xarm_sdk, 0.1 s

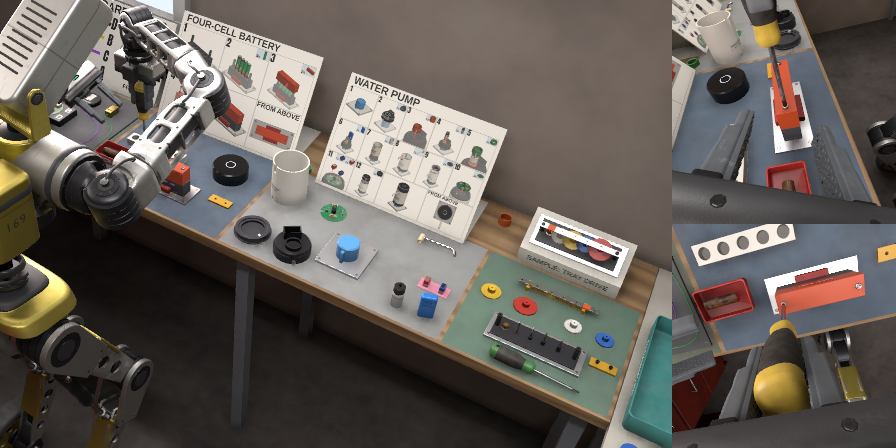R 431 55 237, 0 0 -100, 6 -100 0, 29. L 424 160 166, 5 -91 -42, -92 12 -37, 50. Base. Camera -790 -1109 1381, 67 33 -67, 53 -84 11
right.set_servo_cartesian([431.1, 54.9, 237.4, -180.0, -0.1, 3.6])
right.set_gripper_position(224)
left.set_servo_cartesian([424.4, 160.2, 165.9, -138.6, -55.8, -133.7])
left.set_gripper_position(388)
base.move(0.0, 0.0, 0.0)

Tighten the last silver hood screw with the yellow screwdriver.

right.set_servo_cartesian([434.5, 53.5, 249.9, -179.8, -2.6, 11.7])
right.set_gripper_position(2)
left.set_servo_cartesian([424.5, 160.3, 165.6, -138.6, -55.8, -133.6])
base.move(-0.1, 0.0, 0.0)
